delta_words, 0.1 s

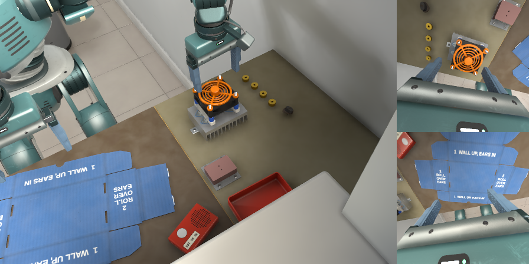R -342 471 330, 0 100 0, -87 0 -49, 110. L -15 539 577, 1 100 -1, -83 0 -55, 94. Base. Camera 1459, -8 79 61, 99 10 0

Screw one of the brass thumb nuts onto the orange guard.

R right 0 L right 23 up 3 away 36 ccw 5 close 38 B500500500
